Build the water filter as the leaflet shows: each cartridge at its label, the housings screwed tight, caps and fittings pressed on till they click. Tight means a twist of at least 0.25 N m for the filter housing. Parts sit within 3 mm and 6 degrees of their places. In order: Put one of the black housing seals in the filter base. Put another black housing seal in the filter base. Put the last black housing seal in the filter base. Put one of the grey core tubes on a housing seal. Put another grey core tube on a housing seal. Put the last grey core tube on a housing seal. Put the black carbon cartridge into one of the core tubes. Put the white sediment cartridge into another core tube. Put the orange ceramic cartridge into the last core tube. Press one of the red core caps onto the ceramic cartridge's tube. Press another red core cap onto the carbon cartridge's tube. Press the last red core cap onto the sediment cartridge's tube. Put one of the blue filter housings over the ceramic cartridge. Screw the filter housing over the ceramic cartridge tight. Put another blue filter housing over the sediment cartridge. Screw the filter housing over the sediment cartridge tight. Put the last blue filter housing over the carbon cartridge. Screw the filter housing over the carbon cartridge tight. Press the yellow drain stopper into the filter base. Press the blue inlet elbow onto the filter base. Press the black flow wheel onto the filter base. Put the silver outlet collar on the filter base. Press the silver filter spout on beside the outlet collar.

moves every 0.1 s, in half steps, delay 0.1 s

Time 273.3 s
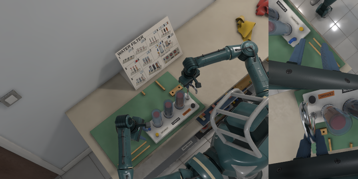C561 R532839433502600500422501438011e603791453 L469830361534594501469513406035e456801289

L474506470506534522500
L474506470506534522500
L472506472506534520500
L472508472506532520500
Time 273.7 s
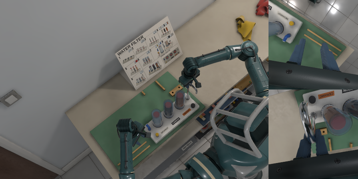C561 R532839433501600500422501438011e603791453 L464831355519598499445510417035e458801285

L474508470506532520500
L478506474506530520500
L480504480504524516500
L488502488502514510500
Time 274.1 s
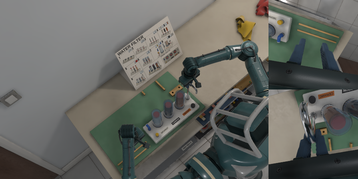C561 R532839433501600500422501438011e603791453 L459832349504600500427503432035e460802278

hold
L498500498
L498500500500500500500
L500500500
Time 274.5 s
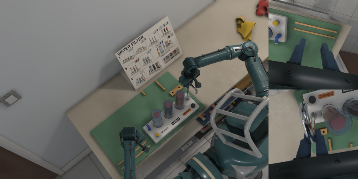C561 R532839433501600500422501438011e603791453 L457833347500600501422500437035e461803276

R500506500
R500514502502500502500
R500522504
R500524502
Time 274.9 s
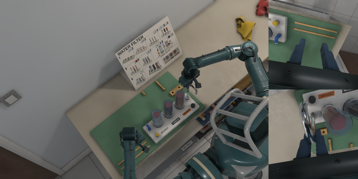C561 R532840433501600500422501438011e603791453 L457833347500600501422500437035e461803276

R500518500
R500508500
hold
hold
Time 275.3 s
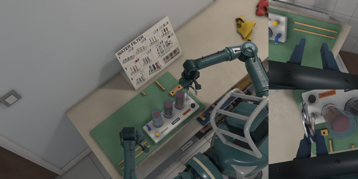C561 R532844433501600501422501438011e604793454 L457833347500600501422500437035e461803276

R500508500
R500518500e504504502
R500526500e504504502
R500532502500500500500
R500532502
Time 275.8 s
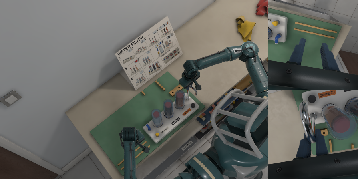C561 R532844433500600501422500438011e604793454 L457832347499600501422500437035e461803276

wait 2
R500514500
R500498500
R500494500
hold
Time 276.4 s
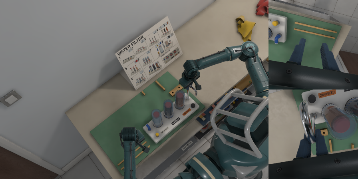C561 R532844433500600501422501438011e604793454 L457833347500600501422500437035e461803276

hold
hold
R500494500500500500517
hold
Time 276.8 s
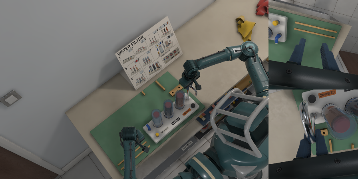C561 R532844433500600501422501438011e604793454 L457833347500600501422500437035e461803276

hold
hold
R500498500
R500478500
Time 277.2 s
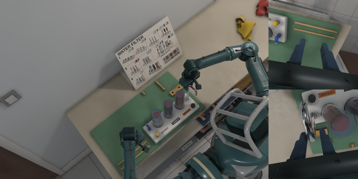C561 R532843433500600501422500438028e604792454 L457833347500600501422500437035e461803276

R500452500
R504424500
R512410502
R542426515
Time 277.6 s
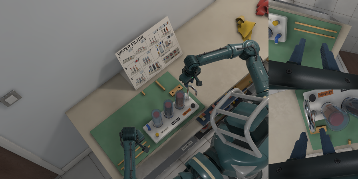C561 R532832434500600501422500438028e604788453 L457833347500600501422500437035e461803276

R572456527e570484507
R594488537498500498500e592502511
R598508539e598516509
R598520537e602528505
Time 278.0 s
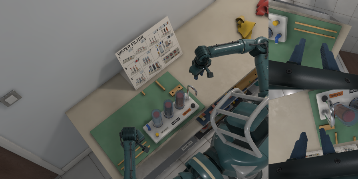C561 R547824440500600501422500438028e616785454 L457833347500600501422501437035e461803276

R598522537e602528497
R600520539e600528489
R600520539e596530483
R598520539e598528475
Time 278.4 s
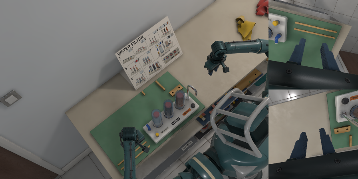C561 R568828448500600500422500438028e638790453 L457833347500600501422501437035e461803276

R598520537
R598520537
R594520537
R578516531
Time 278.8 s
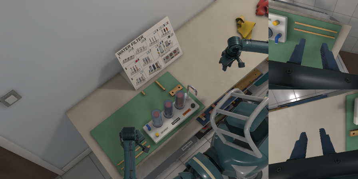C561 R588832455500600500422500438028e657797447 L457833347500600501422501437035e461803276

R558512521500500498500
R530506510
R510502504
hold
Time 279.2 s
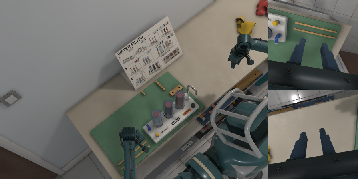C561 R598834459501600500422501437028e667801441 L457833347500600501422501437035e461803276

hold
hold
hold
hold
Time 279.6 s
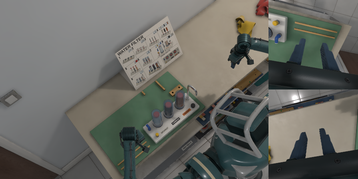C561 R598834459501600500422501438028e667801441 L457833347500600501422500437035e461803276

hold
hold
hold
hold
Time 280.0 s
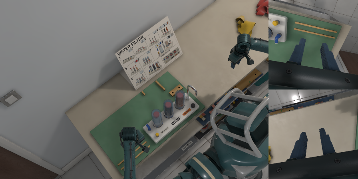C561 R598834459501600500422501438028e667801441 L457833347500600501422500437035e461803276

done
